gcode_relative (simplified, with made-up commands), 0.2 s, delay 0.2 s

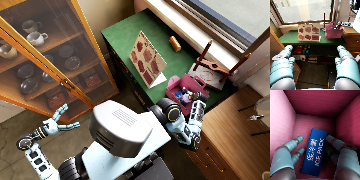R 172 -533 31, 52 3 -85, 15 -99 5, 58, tips 19 -38 131, 19 37 131, -19 38 131, -19 -38 131. L 356 203 364, 16 -93 -32, -99 -13 -11, 112, tips 19 66 131, 19 -66 131, -19 -66 131, -19 66 131. Base. Camera -21 -58 1065, 40 -16 -90, -53 -85 -8

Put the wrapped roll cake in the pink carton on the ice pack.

T1 G91 G1 X-0.2 Y0.9 Z7.1 A0.0 B0.0 C0.0 S59.9
